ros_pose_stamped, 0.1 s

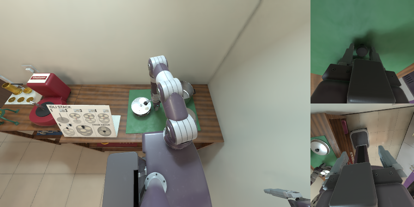R 335 -94 434, 0 0 -100, 0 -100 0, 94. L -11 531 35, 0 0 -100, 20 -98 0, 49. Base. Head 85 60. Camera -55 69 916, 4 49 -87, 100 -9 0
right_pose: {position: {x: 0.3353, y: -0.0942, z: 0.4342}, orientation: {x: 1.000, y: 0.000, z: 0.000, w: 0.001}}
right_gripper: {position: 0.0940}
left_pose: {position: {x: -0.0108, y: 0.5306, z: 0.0351}, orientation: {x: -0.995, y: -0.099, z: 0.000, w: 0.001}}
left_gripper: {position: 0.0487}
base: {forward: 0.0000, left: 0.0000, turn_left: 0.000}
head: {pan: 1.482, tilt: 1.055}

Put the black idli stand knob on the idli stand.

right_pose: {position: {x: 0.3356, y: -0.0947, z: 0.4342}, orientation: {x: 1.000, y: 0.000, z: 0.000, w: 0.000}}
left_pose: {position: {x: -0.0109, y: 0.5302, z: 0.0349}, orientation: {x: -0.995, y: -0.099, z: 0.000, w: 0.002}}
base: {forward: 0.0002, left: 0.0001, turn_left: 0.000}
